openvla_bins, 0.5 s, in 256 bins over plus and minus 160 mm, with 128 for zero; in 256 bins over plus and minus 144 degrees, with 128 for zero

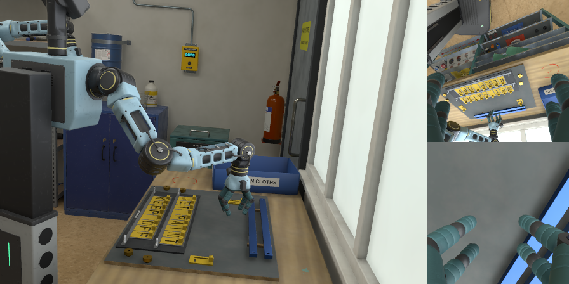R 74 236 1529, -10 96 27, 93 0 37, 45, tips 19 -31 131, 19 31 131, -19 31 131, -19 -30 131. L -549 -251 1770, 24 97 7, 44 -17 88, 112, tips 19 66 131, 19 -66 131, -19 -66 131, -19 66 131. Base. Camera 652, 7 -97 -23

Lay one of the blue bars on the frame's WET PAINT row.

160 145 119 126 141 131 105 128 128 128 128 128 128 128 128 128 128 128 128 129 128 128 128 128 128 255 128 128 128 128 128 128 128 128 128 128 128 128 128 128 128
